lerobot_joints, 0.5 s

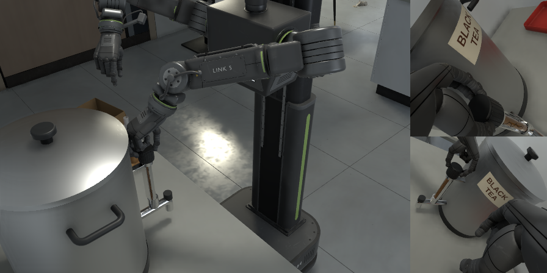R joints 121 51 -98 115 99 -62 25, 476 -109 342, 0 0 -100, 75 66 1, 22, tips 13 15 105, 13 63 105, 5 37 62, -8 34 56, -18 33 50. L joints 127 38 -124 104 91 -47 44, 557 117 268, -2 1 -100, -92 39 2, 32, tips 11 -17 104, 20 -61 105, 5 -62 105, -8 -33 53, -18 -33 48. Torso joints 687. Base. Camera 957 815 875, -52 -62 -59, -74 67 -4
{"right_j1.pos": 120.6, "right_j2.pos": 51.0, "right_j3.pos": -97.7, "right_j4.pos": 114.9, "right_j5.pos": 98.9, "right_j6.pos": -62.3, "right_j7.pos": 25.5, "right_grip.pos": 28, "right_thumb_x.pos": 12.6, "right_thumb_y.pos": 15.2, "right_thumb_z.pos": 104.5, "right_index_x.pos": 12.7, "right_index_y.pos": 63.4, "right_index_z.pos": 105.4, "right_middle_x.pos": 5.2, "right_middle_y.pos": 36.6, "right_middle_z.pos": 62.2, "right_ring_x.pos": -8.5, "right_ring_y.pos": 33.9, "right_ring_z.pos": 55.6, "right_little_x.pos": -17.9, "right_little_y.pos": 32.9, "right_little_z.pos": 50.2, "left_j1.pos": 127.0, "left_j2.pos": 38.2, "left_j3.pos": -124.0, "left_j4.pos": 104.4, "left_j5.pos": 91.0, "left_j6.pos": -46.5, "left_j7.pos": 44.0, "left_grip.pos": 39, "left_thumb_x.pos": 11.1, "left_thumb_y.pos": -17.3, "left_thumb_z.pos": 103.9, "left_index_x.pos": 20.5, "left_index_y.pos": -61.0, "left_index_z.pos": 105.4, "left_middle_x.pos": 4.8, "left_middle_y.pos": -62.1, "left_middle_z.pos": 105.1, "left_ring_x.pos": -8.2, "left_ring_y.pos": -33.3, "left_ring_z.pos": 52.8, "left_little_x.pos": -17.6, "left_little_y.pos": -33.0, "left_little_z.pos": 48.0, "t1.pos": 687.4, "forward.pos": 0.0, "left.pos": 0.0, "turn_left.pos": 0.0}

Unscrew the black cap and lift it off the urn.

{"right_j1.pos": 120.7, "right_j2.pos": 51.0, "right_j3.pos": -97.7, "right_j4.pos": 115.0, "right_j5.pos": 98.9, "right_j6.pos": -62.3, "right_j7.pos": 25.6, "right_grip.pos": 27, "right_thumb_x.pos": 12.5, "right_thumb_y.pos": 15.4, "right_thumb_z.pos": 104.8, "right_index_x.pos": 12.2, "right_index_y.pos": 63.8, "right_index_z.pos": 105.5, "right_middle_x.pos": 5.2, "right_middle_y.pos": 36.6, "right_middle_z.pos": 62.3, "right_ring_x.pos": -8.5, "right_ring_y.pos": 33.8, "right_ring_z.pos": 55.6, "right_little_x.pos": -17.7, "right_little_y.pos": 32.9, "right_little_z.pos": 50.3, "left_j1.pos": 131.2, "left_j2.pos": 14.8, "left_j3.pos": -130.7, "left_j4.pos": 95.4, "left_j5.pos": 94.6, "left_j6.pos": -78.7, "left_j7.pos": 116.6, "left_grip.pos": 21, "left_thumb_x.pos": 13.0, "left_thumb_y.pos": -31.0, "left_thumb_z.pos": 101.3, "left_index_x.pos": 19.4, "left_index_y.pos": -51.6, "left_index_z.pos": 103.5, "left_middle_x.pos": 4.5, "left_middle_y.pos": -52.4, "left_middle_z.pos": 102.3, "left_ring_x.pos": -8.0, "left_ring_y.pos": -33.3, "left_ring_z.pos": 49.1, "left_little_x.pos": -17.3, "left_little_y.pos": -33.1, "left_little_z.pos": 44.2, "t1.pos": 687.4, "forward.pos": -0.1, "left.pos": 0.0, "turn_left.pos": 0.0}
